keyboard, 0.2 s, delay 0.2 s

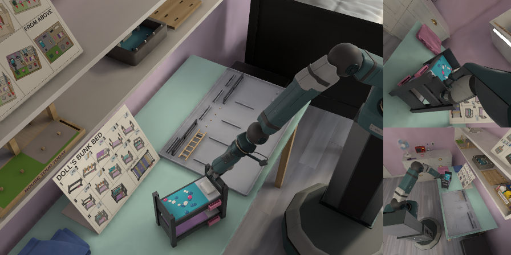R 77 1295 910, -22 96 17, -85 -10 -52, 0, tips 16 39 124, 25 53 125, 6 54 125. Base. Camera 1508, -1 75 66, 100 1 0

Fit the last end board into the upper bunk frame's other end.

> f3
